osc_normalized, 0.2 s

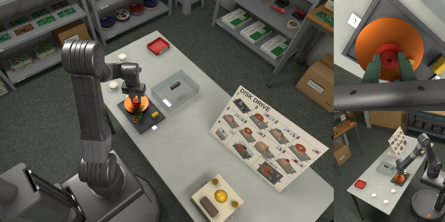R 395 262 75, 0 0 -100, 67 -75 0, 29. Base. Camera 81 -389 1100, 33 41 -85, 79 -62 1

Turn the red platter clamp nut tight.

[0.002, 0.001, -0.001, -0.001, -0.001, -0.668, 0.67, 0.000, 0.000, 0.000]
